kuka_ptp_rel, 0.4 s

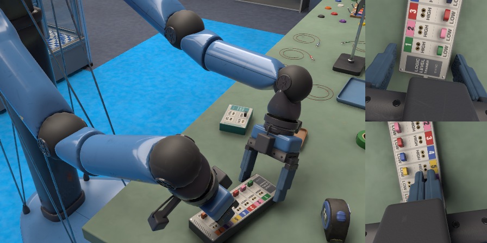R joints 7 44 71 31 -107 -68, 691 -184 47, 15 48 -87, 95 -31 0, 5. L joints -15 64 29 25 -86 -94, 716 -57 25, -1 -44 -90, -94 30 -14, 84. Torso joints 561. Camera 885 -618 592, -45 68 -58, 84 54 -1

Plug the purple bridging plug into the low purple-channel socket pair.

R: PTP_REL {A1 0.06, A2 -0.04, A3 0.10, A4 0.05, A5 -0.05, A6 0.02}
R: GRIP(0.0)
L: PTP_REL {A1 -1.36, A2 -0.74, A3 2.63, A4 -4.24, A5 -1.04, A6 2.30}
